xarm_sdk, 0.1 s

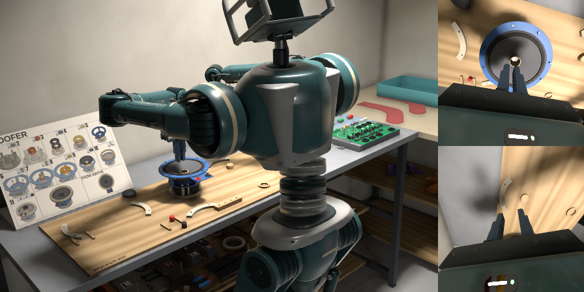R 558 -205 156, 0 -1 -100, -91 -41 0, 30. L 469 33 138, 1 1 -100, -1 -100 -1, 9. Base. Camera -864 908 776, 74 -58 -36, -63 -77 -6
right.set_servo_cartesian([558.3, -205.2, 156.0, 179.8, -0.3, -66.0])
right.set_gripper_position(229)
left.set_servo_cartesian([468.7, 33.1, 138.0, -179.3, -0.4, -0.5])
left.set_gripper_position(66)
base.move(0.0, 0.0, 0.0)

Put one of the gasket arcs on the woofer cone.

right.set_servo_cartesian([558.3, -204.9, 155.8, 179.7, -0.4, -66.0])
left.set_servo_cartesian([467.3, 75.8, 150.0, -179.3, -0.2, -0.4])
left.set_gripper_position(232)
base.move(0.1, -0.2, 0.0)
